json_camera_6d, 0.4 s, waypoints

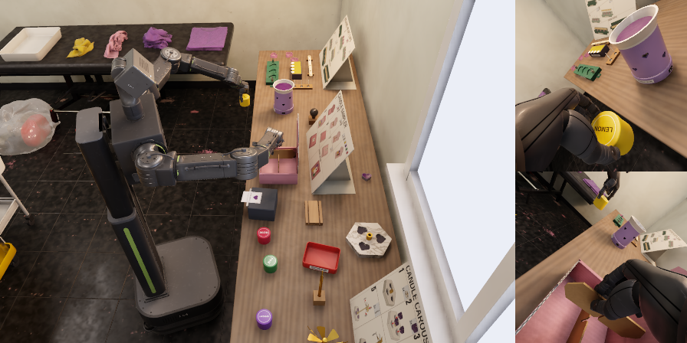R 67 -89 1791, 5 69 72, 7 -73 68, 0, tips 13 34 104, 20 44 105, 5 45 105, -8 36 47, -18 35 43. L -69 -392 2079, 5 71 71, -40 66 -63, 32, tips 12 -9 105, 12 -69 105, 5 -38 53, -8 -35 47, -18 -35 43. Base. Camera 1316, -4 -71 -70
{"right": {"position": [0.067, -0.089, 1.791], "rotation": [-0.996, -0.015, 0.089, 0.072, -0.727, 0.683], "gripper": 0.000, "thumb": [0.013, 0.034, 0.104], "index": [0.020, 0.044, 0.105], "middle": [0.005, 0.045, 0.105], "ring": [-0.008, 0.036, 0.047], "little": [-0.018, 0.035, 0.043]}, "left": {"position": [-0.069, -0.392, 2.079], "rotation": [0.913, 0.254, -0.319, -0.404, 0.661, -0.632], "gripper": 0.032, "thumb": [0.012, -0.009, 0.105], "index": [0.012, -0.069, 0.105], "middle": [0.005, -0.038, 0.053], "ring": [-0.008, -0.035, 0.047], "little": [-0.018, -0.035, 0.043]}, "base": [0.000, 0.000, 0.000]}

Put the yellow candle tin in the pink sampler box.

{"right": {"position": [0.069, -0.050, 1.830], "rotation": [-0.992, -0.031, 0.120, 0.102, -0.756, 0.647], "gripper": 0.000, "thumb": [0.015, 0.048, 0.099], "index": [0.018, 0.035, 0.102], "middle": [0.005, 0.039, 0.102], "ring": [-0.008, 0.036, 0.047], "little": [-0.018, 0.035, 0.043]}, "left": {"position": [-0.069, -0.392, 2.078], "rotation": [0.913, 0.254, -0.318, -0.404, 0.661, -0.632], "gripper": 0.017, "thumb": [0.013, -0.024, 0.103], "index": [0.014, -0.054, 0.104], "middle": [0.005, -0.038, 0.053], "ring": [-0.009, -0.034, 0.048], "little": [-0.018, -0.035, 0.042]}, "base": [0.000, 0.000, 0.000]}
